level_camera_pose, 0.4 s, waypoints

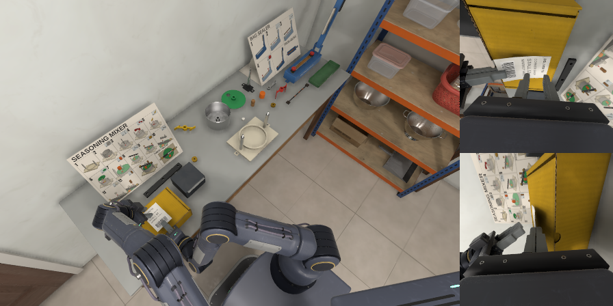R -227 1041 249, -71 31 64, 23 95 -21, 0. L -299 1014 289, 30 90 32, -74 0 67, 26. Base. Camera 1151, 3 87 49, 100 -4 0
R443760312429531564523595479000 L425753322530590532426500567026 B500500500

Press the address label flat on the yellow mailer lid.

R444762312430531564523595479000 L428762325529590532426500567026
